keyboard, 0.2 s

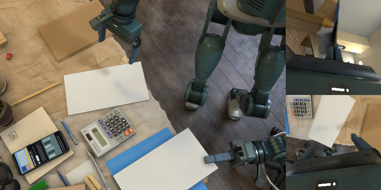R -84 780 513, -19 96 -18, -77 -3 63, 109. L 183 898 205, -99 -1 -15, 1 -100 -1, 3. Camera 911, -1 91 42, 100 1 0

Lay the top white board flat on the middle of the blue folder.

L> f2 s1 x3
